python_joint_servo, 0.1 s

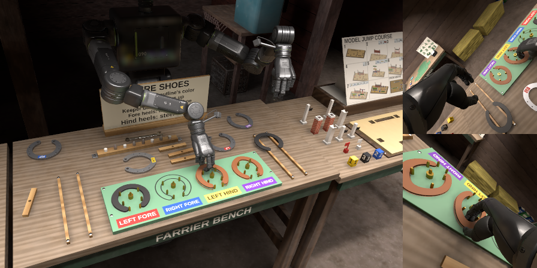R joints 76 2 -102 71 40 -64 84, 543 76 33, 1 0 -100, 100 5 1, 18, tips 14 29 124, 24 60 125, 7 63 125, -10 43 56, -22 42 51. L joints 56 48 -16 92 62 -98 -2, 520 363 303, 0 0 -100, -94 34 0, 34, tips 15 -22 125, 23 -71 125, 7 -72 126, -10 -40 66, -21 -39 60. Torso joints 381. Base. Camera 1434 -409 920, -72 37 -59, 40 91 7
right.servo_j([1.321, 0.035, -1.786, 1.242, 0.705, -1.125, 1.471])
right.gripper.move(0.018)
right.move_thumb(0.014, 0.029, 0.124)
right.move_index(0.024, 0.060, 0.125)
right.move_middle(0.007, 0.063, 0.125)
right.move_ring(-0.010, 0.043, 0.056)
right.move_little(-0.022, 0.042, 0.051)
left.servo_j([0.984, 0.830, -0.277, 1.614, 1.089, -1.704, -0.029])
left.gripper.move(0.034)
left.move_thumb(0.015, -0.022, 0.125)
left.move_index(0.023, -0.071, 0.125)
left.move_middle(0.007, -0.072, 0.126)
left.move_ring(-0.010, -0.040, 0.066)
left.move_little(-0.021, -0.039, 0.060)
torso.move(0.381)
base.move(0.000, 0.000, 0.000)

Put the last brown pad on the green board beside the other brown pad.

right.servo_j([1.321, 0.035, -1.786, 1.243, 0.703, -1.125, 1.473])
right.gripper.move(0.004)
right.move_thumb(0.015, 0.031, 0.124)
right.move_index(0.024, 0.059, 0.125)
right.move_middle(0.007, 0.062, 0.124)
right.move_little(-0.021, 0.042, 0.051)
left.move_index(0.023, -0.072, 0.125)
left.move_middle(0.007, -0.072, 0.125)
left.move_ring(-0.010, -0.040, 0.065)
left.move_little(-0.021, -0.039, 0.059)
